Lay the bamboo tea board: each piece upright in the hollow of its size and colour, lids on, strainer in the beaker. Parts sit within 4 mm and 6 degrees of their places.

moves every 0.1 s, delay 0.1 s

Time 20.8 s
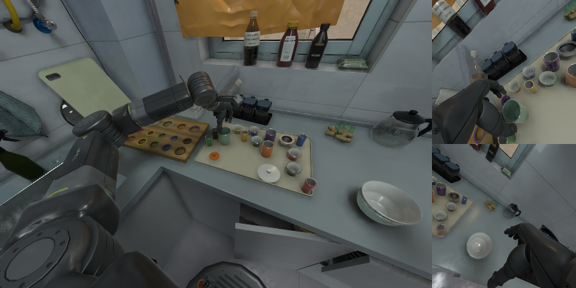C544 R603554281500600500551500586096t515488623i521606624m504606625r487607622l472604602e628541199 L500592377500600500456500410069t515495625i524411625m506411625r490460566l479461560e415558332 E532537

hold
hold
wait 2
L499500500
hold
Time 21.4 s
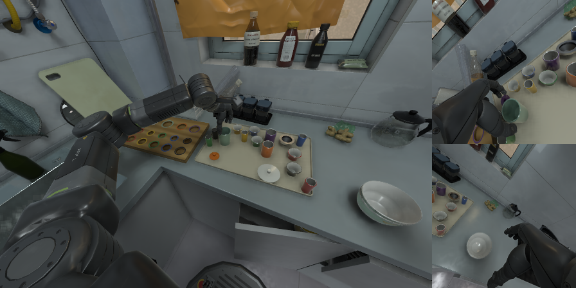C544 R603554281500600500551500586096t515488623i521606624m504606625r487607622l472604602e628541199 L500593377500600500456500410069t515495625i524411625m506411625r490460566l479461560e415558332 E532537

hold
L499499499
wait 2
L500505500
L500512500
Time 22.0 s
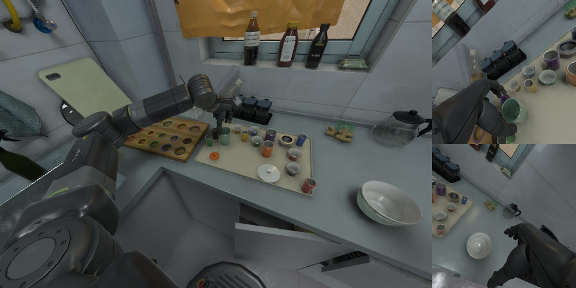C544 R603554281500600500551500586096t515488623i521606624m504606625r487607622l472604602e628541199 L500594377500600500456500410069t515495625i524411625m506411625r490460566l479461560e414559332 E532537

L500517500
L499518499i500502500m500502500
L499514499m500501500
L499509499t500494500i500504500m500504500r500500498l500500498
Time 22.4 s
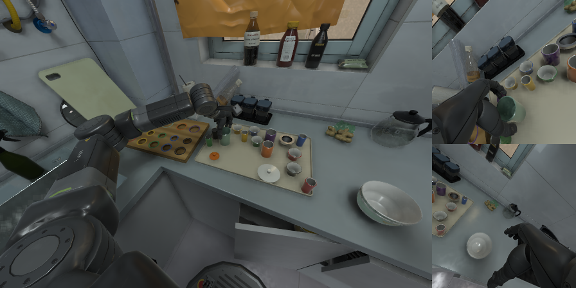C544 R603554281500600500551500586096t515488623i521606624m504606625r487607622l472604602e628541199 L500601377500600500456500410067t515495625i524413625m506412625r490460566l479461560e414561332 E532537

Lt500498499i500501500m500501500r499500500l500500499
Lt500497500i500503500m500503500r500500499
Lt500501500i500499500m500499500r500500501l500500501
Lt500496500i500506500m500505500
L500499499t500490500i500511500m500511500
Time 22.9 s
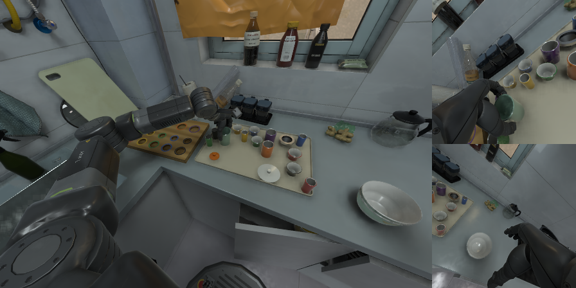C544 R603554281500600500551500586096t515488623i521606624m504606625r487607622l472604602e628541199 L500602377500600500456500410061t515491625i524416625m506415625r490460566l478461559e414562332 E532537

Lt500489500i500512500m500512500
Lt500496500i500499500m500505500
Lt500495499i499501499m500500499
Lt501489498i499504499m500502498r500500497l501500498
Lt501485498i499508499m500506498
